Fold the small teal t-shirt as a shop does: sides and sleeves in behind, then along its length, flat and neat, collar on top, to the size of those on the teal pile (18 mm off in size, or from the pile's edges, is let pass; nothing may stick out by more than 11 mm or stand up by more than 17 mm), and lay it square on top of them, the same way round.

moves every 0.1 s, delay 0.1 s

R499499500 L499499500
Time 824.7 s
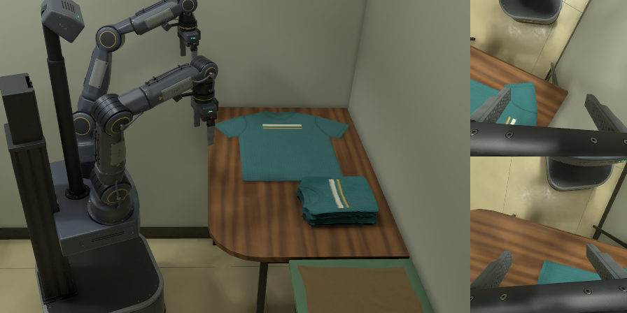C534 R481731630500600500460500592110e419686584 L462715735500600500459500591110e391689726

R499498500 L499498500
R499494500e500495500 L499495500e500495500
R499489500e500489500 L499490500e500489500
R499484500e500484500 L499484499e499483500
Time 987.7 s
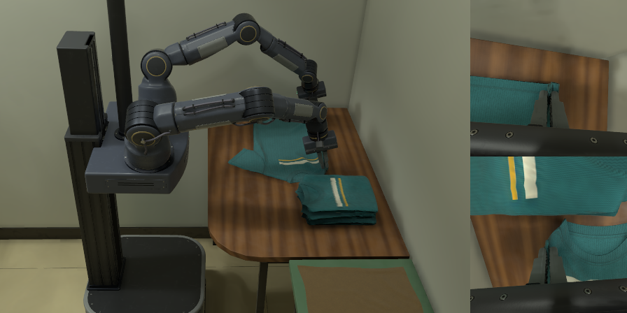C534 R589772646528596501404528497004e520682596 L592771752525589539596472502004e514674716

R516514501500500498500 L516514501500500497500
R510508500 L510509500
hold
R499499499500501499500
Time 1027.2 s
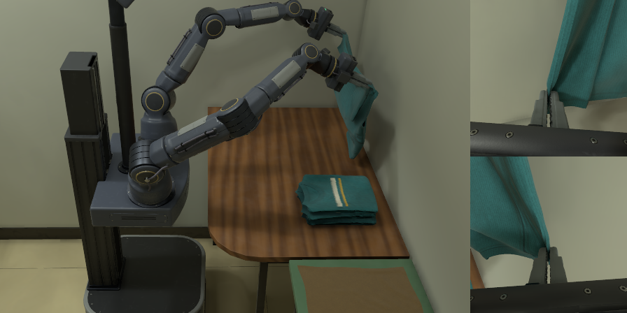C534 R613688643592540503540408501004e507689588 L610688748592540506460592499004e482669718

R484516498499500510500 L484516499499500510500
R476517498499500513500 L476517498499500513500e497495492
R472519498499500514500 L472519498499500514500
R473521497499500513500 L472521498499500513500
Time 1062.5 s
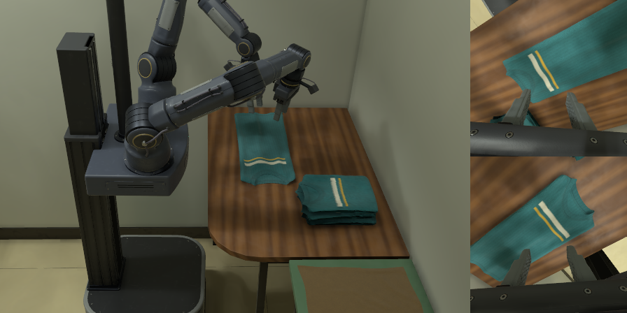C534 R545729662485598509452500412052e511661592 L525729673515598491548500587052e461623707

hold
hold
hold
L499498499
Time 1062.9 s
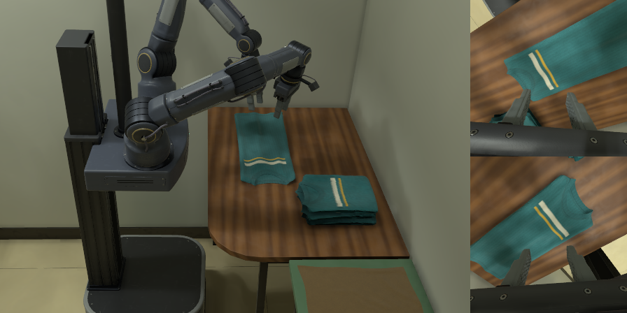C534 R546727662485598509452500412052e511658592 L525727673515599491548500587052e462620707

hold
B501498503
B503494513
B507488528
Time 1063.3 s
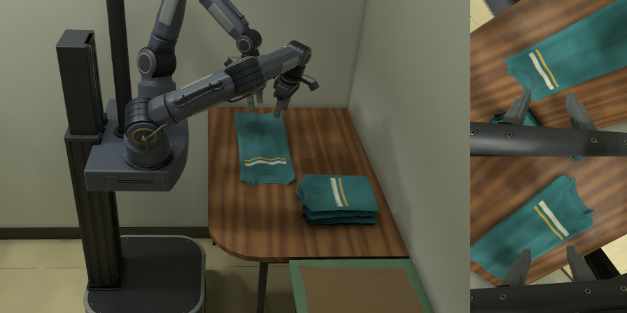C534 R546727662485598509452500412052e511658592 L525727673515598491548500588052e462620706

B511482543
B514476555
B517472566
L499499499 B519469572
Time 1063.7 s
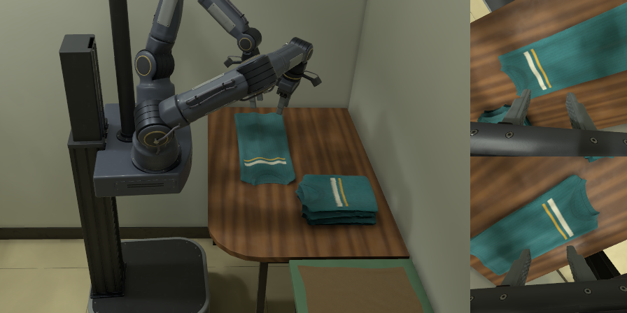C534 R548727669484598507462500407052e521658596 L526727678516598493538501592052e460620704

B520469575
B520468576
B519470573
B517472566
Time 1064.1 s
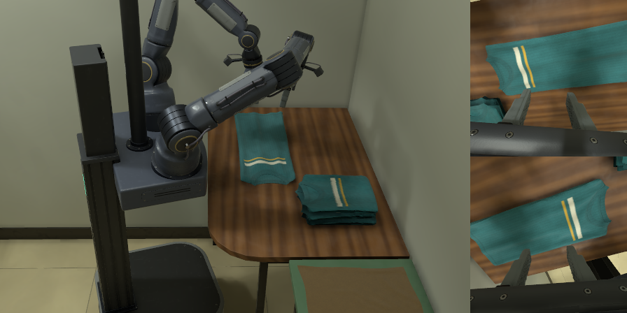C534 R550727683483598503483500401052e539658606 L527727687517598497518500598052e456620698

B514476556
B511481545
B508487531
B504493516
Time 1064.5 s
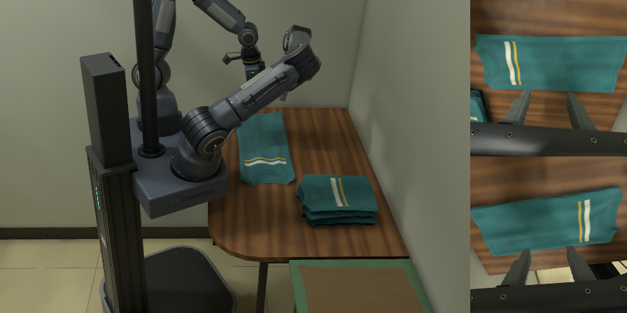C534 R549727694482598500500500400052e552658616 L526727694517599499501500600052e454620693

hold
hold
hold
hold
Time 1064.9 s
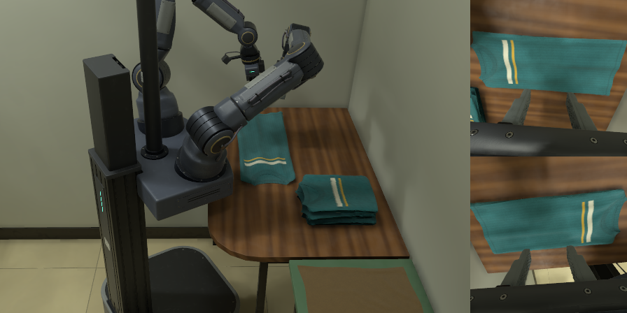C534 R548726696482598500503500400052e554658618 L525726695517598500498500600052e454620692

hold
hold
hold
R499501499 L499501499500500500503
R499504499 L499504499
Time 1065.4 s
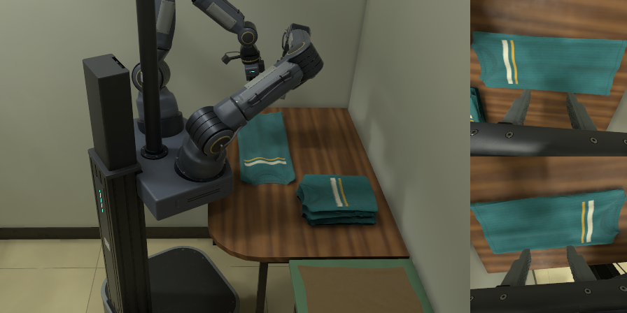C534 R548727696482598500503500400052e554658618 L525726695517598500498500600052e454620692

R500509499 L499509499
R500513499 L499513499
R499518499 L499518499500500500503
R499522499 L499522499
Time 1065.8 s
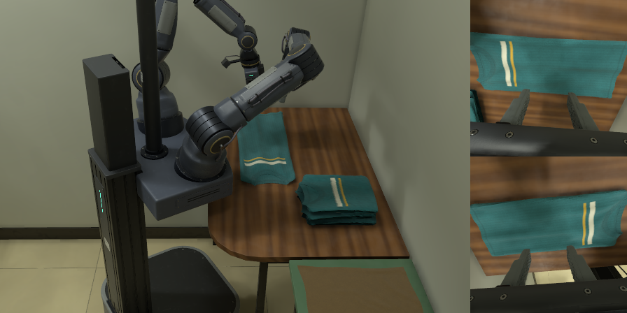C534 R549731696482598500503500400052e554659618 L525731695517599500498501600055e456620692

R500527499 L498527499500499500500
R500530499 L498530498
R499532499500499500500 L498532498
R499531499 L499532499
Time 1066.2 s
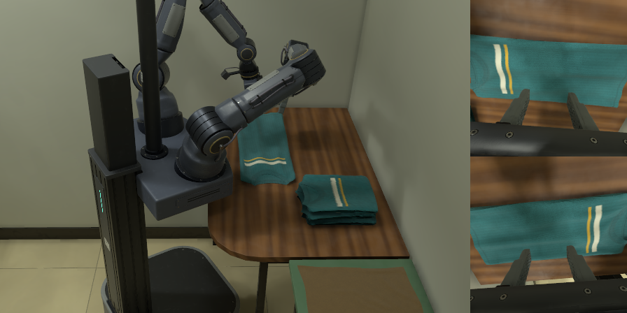C534 R549743695482598500503500400052e556664620 L525743695517599500497501600055e465623692

R499532499 L499532499
R500532498 L498531499501499499500
R500532498 L498532498
R500532499 L498532498
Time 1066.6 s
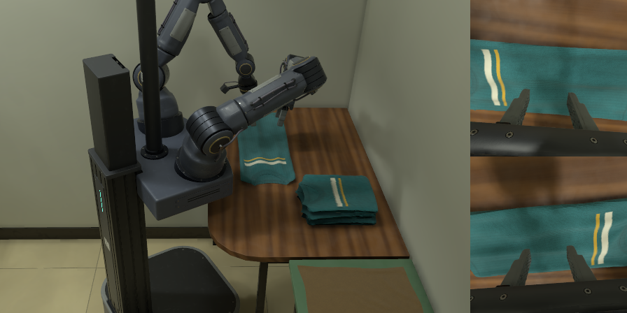C534 R549757695482598499503500400052e558670622 L525756694518598501496500600055e476629692

R499532499 L499532498
R500531500 L498531499
R499528499500499499500 L498528499500499500500
R499525499 L498525499
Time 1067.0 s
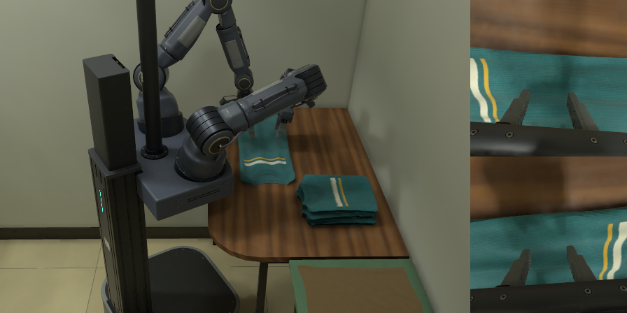C534 R549770695482598499504500400052e560677624 L524770694518598501496500600055e488637692

R499520499 L499520499
R500515499 L499515499
R500511499 L500510499
R500506500 L500506499
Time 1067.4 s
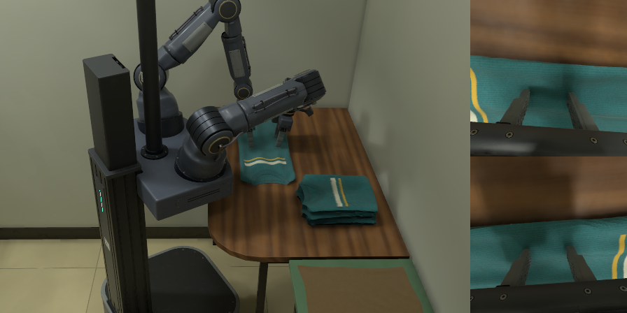C534 R549778695483599499504500400052e560682626 L524778694517598501496500600055e495644692

hold
hold
R499499499 L499499500
hold
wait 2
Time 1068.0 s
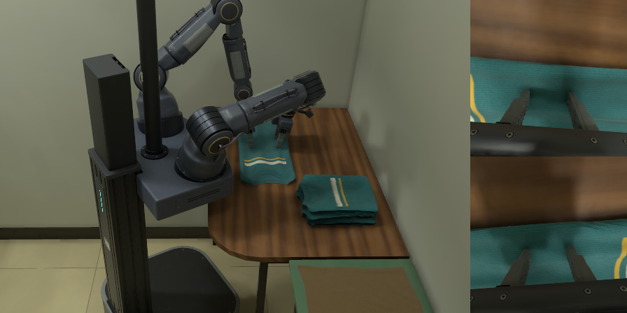C534 R549779695483599499504500400052e560683626 L524779694517598501496500600055e496645692

hold
L499500500
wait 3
R499500500 L499500500500500500497
R499501500 L499501500
R498503499 L500502499
R498503499 L500502499
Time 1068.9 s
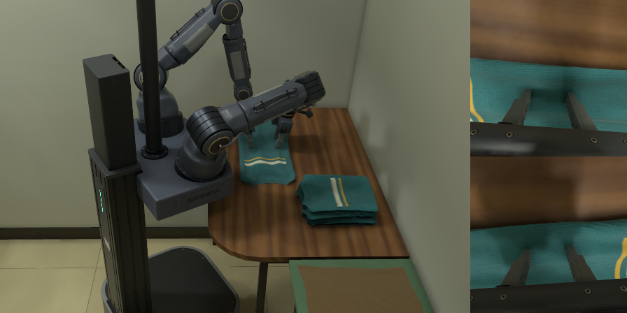C534 R549780695483599499504500400052e560684627 L524780694517598501496500600052e496646692

R499503499 L500502499
R499503500 L500502500
R499503500 L500502500
R499503499 L500502500
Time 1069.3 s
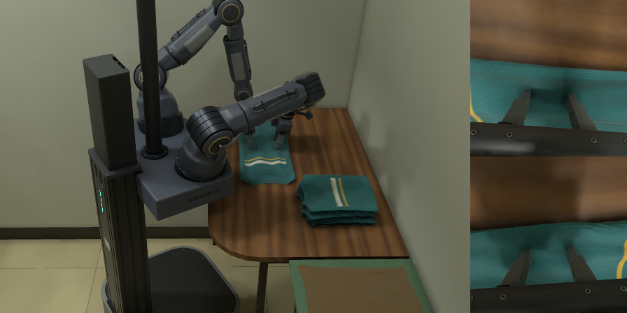C534 R548781695483599499504500400052e560684627 L524781694517598501495500600052e497646692

R499503499 L500502499
L500502499
hold
hold
L500502500
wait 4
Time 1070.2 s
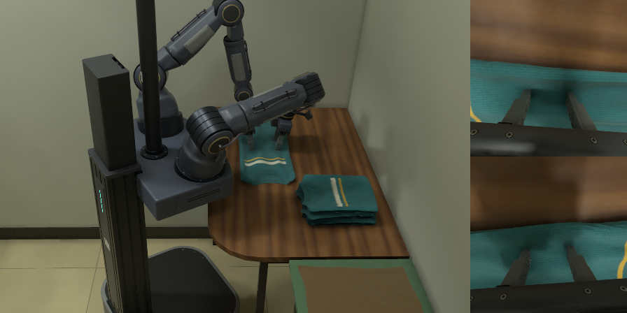C534 R548782695483599499504500400052e560685627 L524781694517599501496500600052e498647692

hold
hold
hold
hold
hold
hold
hold
hold
R499503499
hold
hold
hold
hold
R499502499
hold
hold
R499503499
hold
hold
hold
hold
hold
R499502499
hold
hold
R499503499
hold
hold
hold
hold
hold
hold
hold
hold
R499502499
hold
R499503499
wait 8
R499502499500500500495 L500502500500500500496
hold
R499503499 L500502500500500499496
hold
hold
hold
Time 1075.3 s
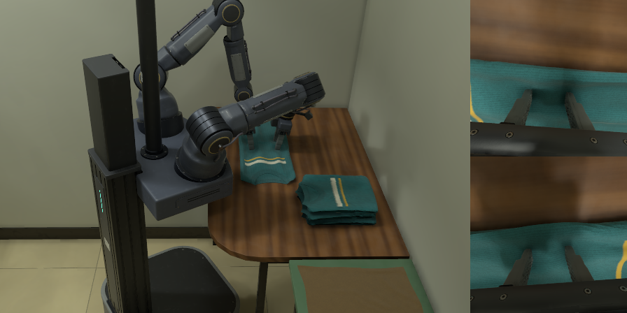C534 R548782695483599500504500400048e560685627 L525781694518598501496500600048e498647693

hold
hold
R499503499500500500496 L499502499500500500495
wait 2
R499502499
hold
L499503500
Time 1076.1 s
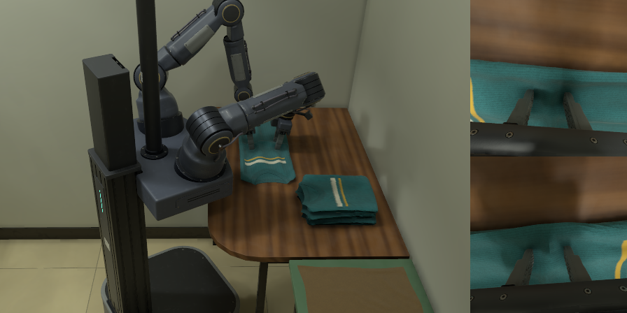C534 R548782695483599500504500400044e560685627 L525781694518598501496500600044e498647692

R499503499
L499502500
R499503499500500501496 L499502500500500500496
hold
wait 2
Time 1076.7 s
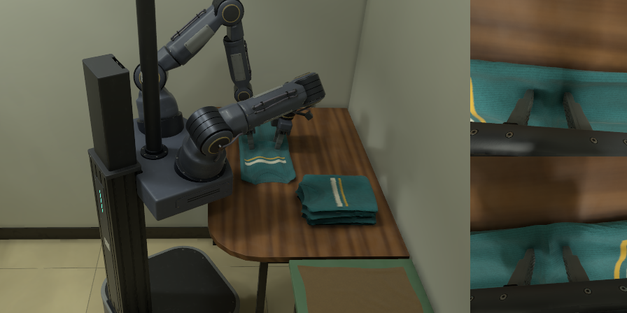C534 R548782695482598500504501400041e560685627 L525781694518598501496500600044e498647693

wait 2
R499502498 L499503499
hold
R499503499500500500495 L499502500500500500495
hold
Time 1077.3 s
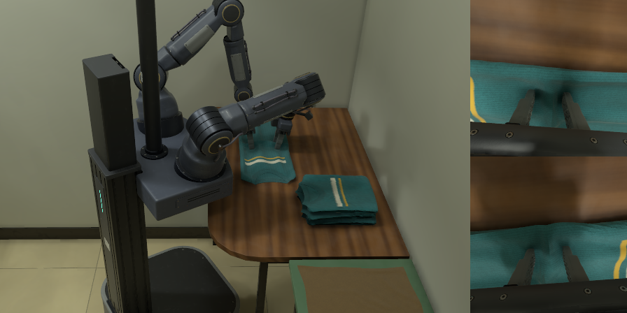C534 R548782695482598500504501400040e560685627 L525781694518598501496500600036e498647693

hold
hold
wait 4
R499503498499500500496 L499503499500500500496
hold
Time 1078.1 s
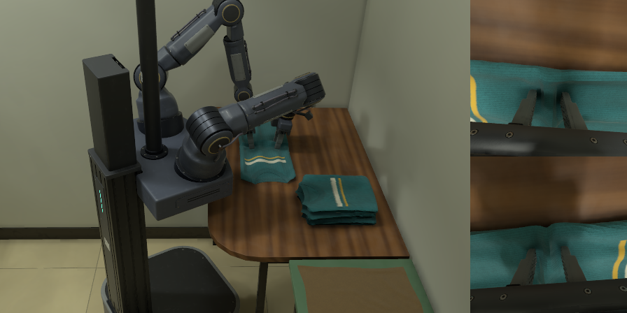C534 R548782695482598500504501400036e560685627 L525781694518598501496500600036e498647693

L499502500
hold
R499503499500500500500
hold
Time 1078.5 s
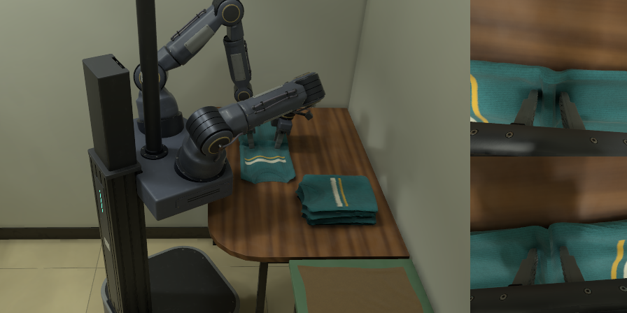C534 R548782695483598500504500400032e560685627 L525781694518598501496500600032e498647693

hold
hold
R499502498500500500495 L499503499500500500496
hold
R499503499 L499502500
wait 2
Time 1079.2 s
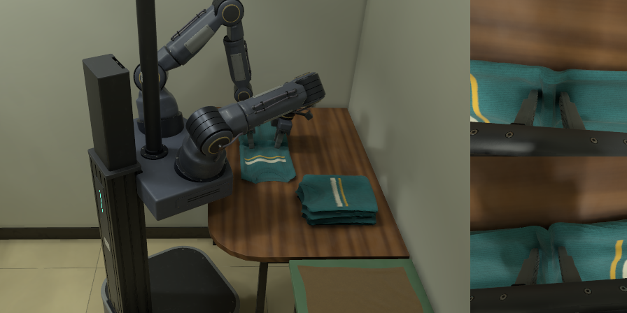C534 R548782695483598500504501400028e560685627 L525781694518598501496500600028e498647693

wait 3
R499503498500500500496 L499502499500500501495
hold
L499503499
hold
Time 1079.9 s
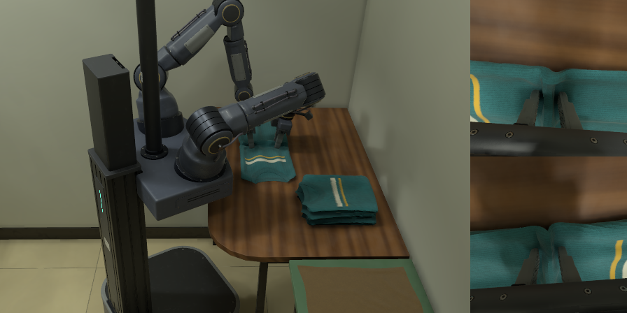C534 R548782695483599500504501400028e560685627 L525781694517599501496500600024e498647693

R499502499 L499502500
hold
R499503499
hold
R499503499499500500495 L499502500500500500496
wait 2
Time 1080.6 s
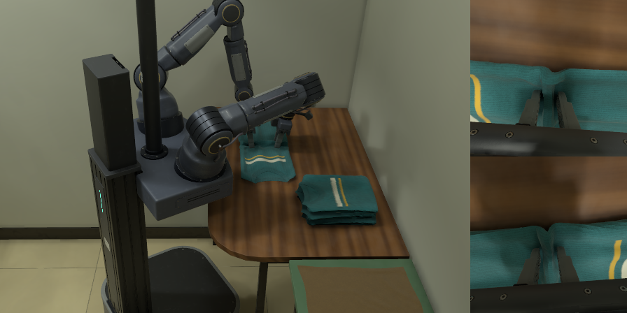C534 R548782695483599499504500400024e560685627 L525781694517599501496500600024e498647693

L499503499
R499502498
R499503498
L499502500
hold
R499503498500500500496 L499502499500500500495
hold
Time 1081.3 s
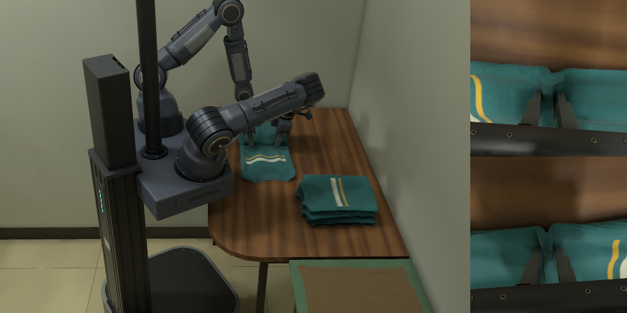C534 R548782695483599500504500400020e560685627 L525781694517599501496500600021e498647693

hold
L499503500
hold
L499502500
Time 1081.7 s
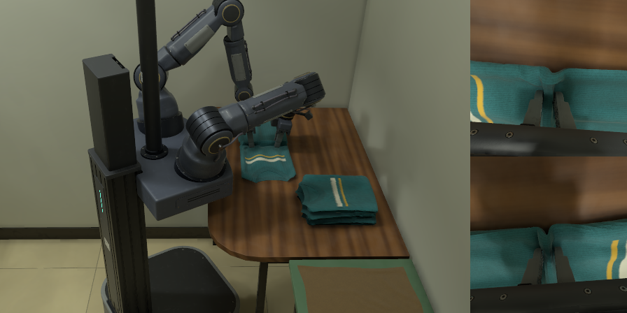C534 R548782695483599500504501400017e560685627 L525781694517599501496500600017e498647693

hold
hold
R499502498499500500495 L499502499500499500495
hold
R499503499
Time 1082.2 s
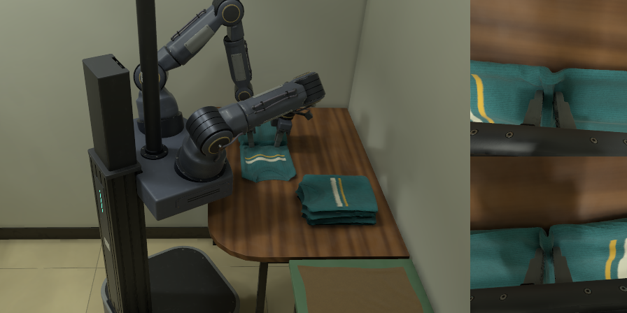C534 R548782695483599499504500400013e560685627 L525781694517599501495500600016e498647693

hold
L499503500
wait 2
L499502500
R499503498500500500494 L499502500500500500494
R499503498500500500494 L499502499500500500494
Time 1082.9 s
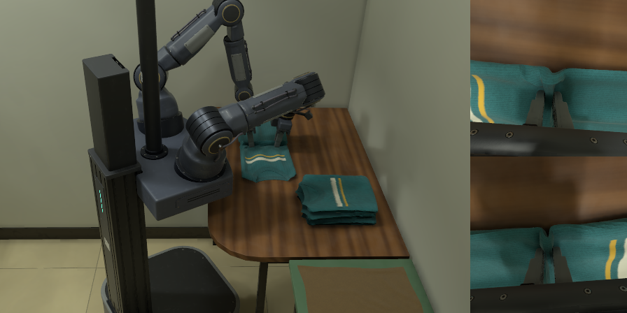C534 R548782695483599499504500400013e560685627 L525781694517599501495500600012e498647693

R499503499500500500494 L499502499500500500494
hold
hold
R499503498
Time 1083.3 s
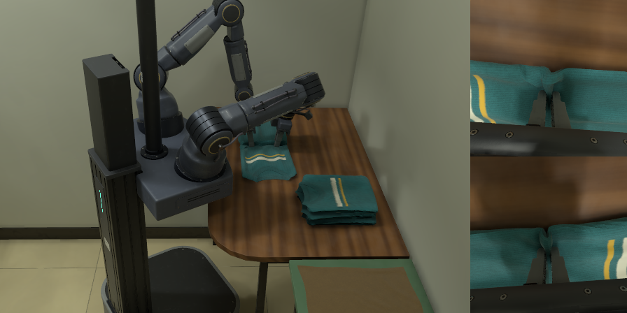C534 R548782695483599500504501400008e560685627 L525781694517599501495500600008e498647692

hold
hold
hold
hold
hold
hold
R499502498
hold
R499503498
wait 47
R499502498499499501500
R499501498 L499501500501501499500
R499499498 L499499500
R499497499 L498498499500500500500
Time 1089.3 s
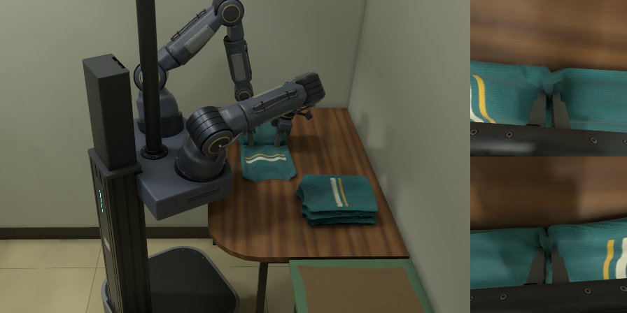C534 R548782695482598499505500400008e560685627 L525781694518598501495500600008e498647692

R499497499 L498497499
R499496499 L499496499
R499493499 L499493499
R499490500 L499491500
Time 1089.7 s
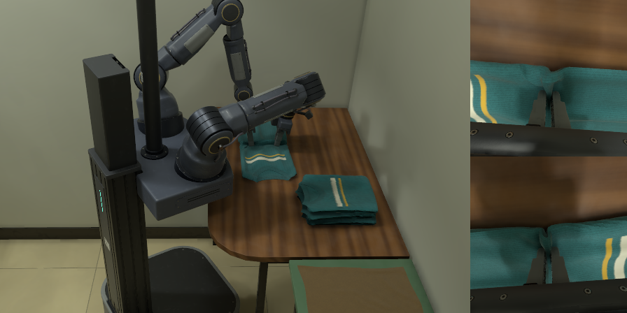C534 R548781695482598499505500400008e560684627 L524780694518598501495500600007e497646692

R499487500 L499487500
R500485499 L499485500
R500481499 L499481499
R500478500 L499479499
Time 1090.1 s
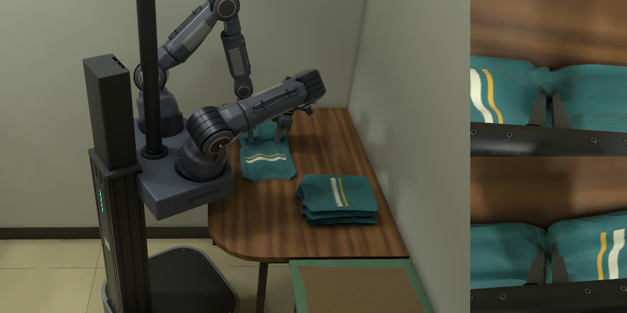C534 R548776695482598499505500400008e560681626 L524775694518598501495500600007e493642692

R499476500 L499476500
R499475499 L499475500
R499474499 L499473500
R500474499 L499474499
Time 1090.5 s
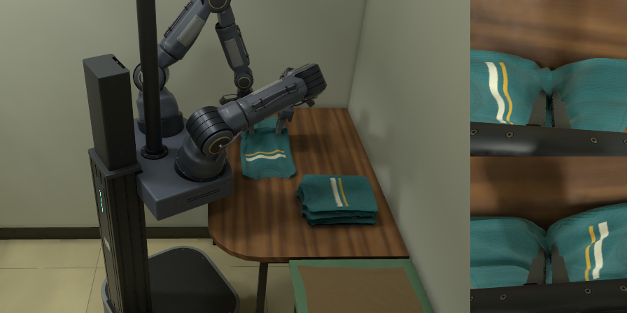C534 R548766695482598499505500400008e559676624 L524766694518598501495500600007e485635692

R500473500 L499474499
R500473500 L499474499
R499473500 L499474499
R499474499 L499474500
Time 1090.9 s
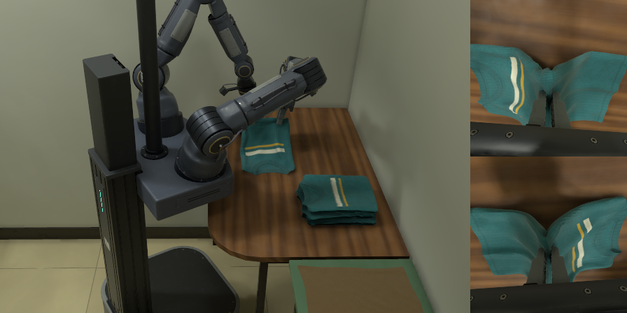C534 R549755695482598499505500400008e558670622 L524755694518598501495500600007e476628691

R499474499 L500474500
R500474500 L500473499
R500473500 L499473499
R499474499 L499474499
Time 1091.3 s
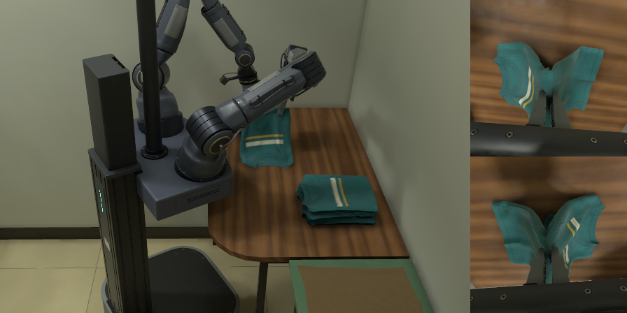C534 R549744695482598499505500400008e557665620 L524744694518598501495500600007e466624691

R498473499 L499474500
R499474499 L500474500
R500474499 L500474500
R500474500 L499474499
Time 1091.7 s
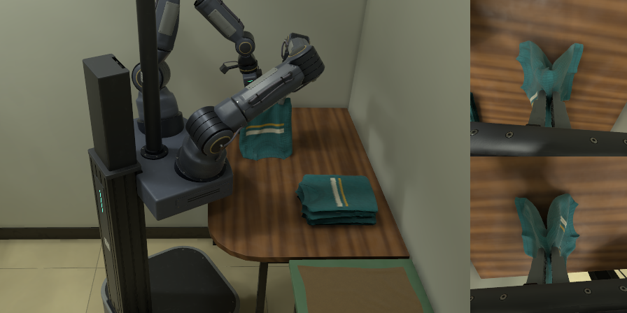C534 R548734695482598499505500400008e555660619 L524733694518598501495500600007e458621691

R499475500 L499475499
R499476499 L499477499
R499479499 L499480499
R499483499 L500483499
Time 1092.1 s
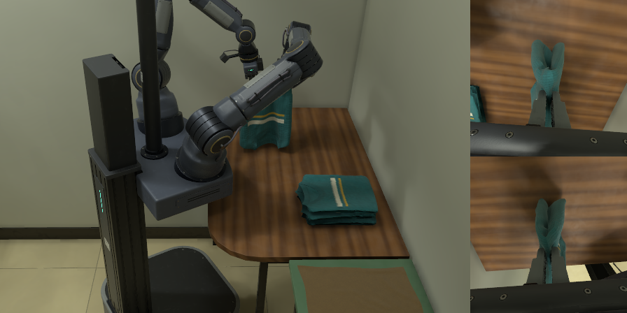C534 R549723695482598499505500400008e553656618 L524723694518598501496500600007e450619692

R499487499 L500486499
R500489499 L500489499
R500492499 L499492499
R499494499 L499495499
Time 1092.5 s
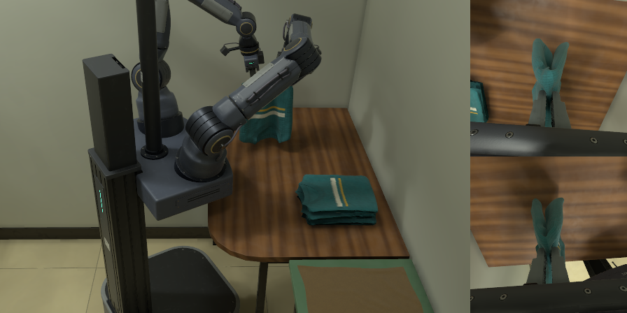C534 R549718695482598499505500400008e551654617 L524717694518598501495500600007e447618692

hold
hold
hold
hold
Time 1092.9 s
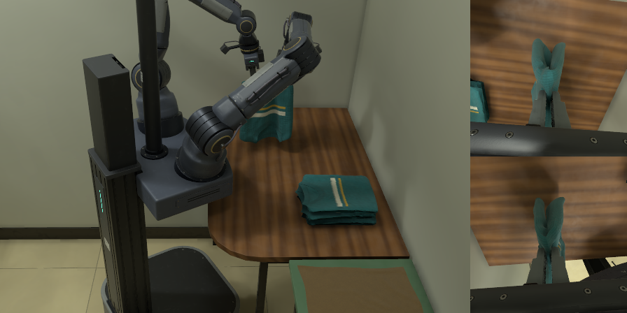C534 R549716695482598499505500400008e551654617 L524716694518598501495500600007e446618692

hold
R499500500
hold
hold
